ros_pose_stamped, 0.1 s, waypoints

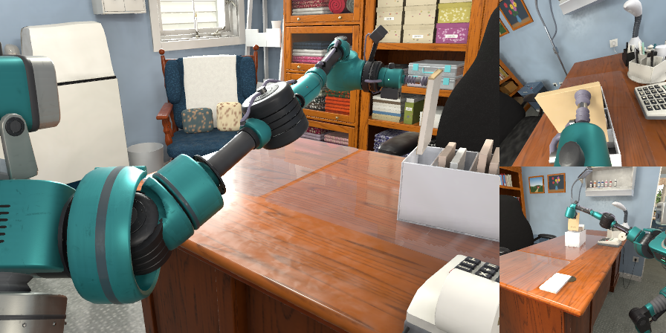R 428 -706 297, -50 -86 -6, -86 50 -4, 0. Camera -430 -375 427, 94 4 -33, 3 -100 -4
pose: {position: {x: 0.4282, y: -0.7065, z: 0.2971}, orientation: {x: 0.351, y: -0.639, z: 0.354, w: 0.586}}
gripper: {position: 0.0000}

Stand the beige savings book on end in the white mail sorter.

pose: {position: {x: 0.4278, y: -0.7091, z: 0.2605}, orientation: {x: 0.357, y: -0.637, z: 0.355, w: 0.584}}
